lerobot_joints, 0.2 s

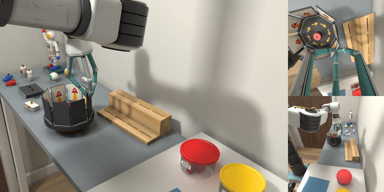R joints 75 9 -94 95 68 -91 137, 541 87 143, 11 -11 -99, 64 -76 15, 0, tips 0 -8 198, 3 2 200, -5 2 199. Torso joints 475. Base. Camera 28 -644 583, 65 61 -45, 69 -72 4
{"j1.pos": 75.3, "j2.pos": 9.0, "j3.pos": -94.1, "j4.pos": 95.1, "j5.pos": 68.2, "j6.pos": -90.9, "j7.pos": 137.4, "grip.pos": 0, "thumb_x.pos": 0.0, "thumb_y.pos": -8.3, "thumb_z.pos": 198.5, "index_x.pos": 3.1, "index_y.pos": 2.3, "index_z.pos": 199.5, "middle_x.pos": -4.7, "middle_y.pos": 2.5, "middle_z.pos": 199.1, "t1.pos": 475.1, "forward.pos": 0.0, "left.pos": 0.0, "turn_left.pos": 0.0}

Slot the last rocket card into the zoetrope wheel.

{"j1.pos": 74.7, "j2.pos": 8.9, "j3.pos": -94.5, "j4.pos": 94.7, "j5.pos": 67.6, "j6.pos": -90.4, "j7.pos": 137.3, "grip.pos": 10, "thumb_x.pos": 0.0, "thumb_y.pos": 6.3, "thumb_z.pos": 192.8, "index_x.pos": -17.3, "index_y.pos": -10.3, "index_z.pos": 189.1, "middle_x.pos": 13.9, "middle_y.pos": -8.1, "middle_z.pos": 189.9, "t1.pos": 475.1, "forward.pos": 0.1, "left.pos": 0.0, "turn_left.pos": 0.0}
